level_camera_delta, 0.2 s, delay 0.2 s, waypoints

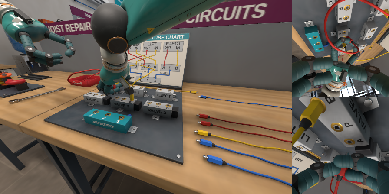R -116 135 359, -26 71 66, -75 29 -60, 0, tips 0 -8 130, 12 0 128, -12 13 131. L -250 23 329, 74 67 -3, 31 -31 90, 20, tips 0 19 129, 12 -18 130, -12 -18 131. Base. Head 0 26. Camera 1060, 0 43 90, 100 0 0

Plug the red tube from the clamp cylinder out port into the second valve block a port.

R500503500500499500500t500509495i500496496m500483488 L500502497499501499499t500500500i500500500m500500500 B500500500 E497500
